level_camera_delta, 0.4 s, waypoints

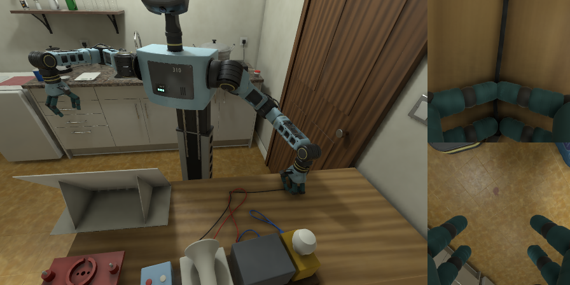R -685 436 810, -1 100 0, -49 0 -87, 64, tips 19 -40 131, 19 40 131, -19 40 131, -19 -39 131. L 356 703 567, -12 99 -3, -22 0 97, 0, tips 19 3 110, 19 -7 110, -19 -8 108, -19 8 108. Base. Camera 697, 1 61 79, 100 -2 0

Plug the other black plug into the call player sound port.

R501500500500500500501t500500500i500500500m500501500r500500500 L500476501500500500501t500495497i500507496m500503498r500498499
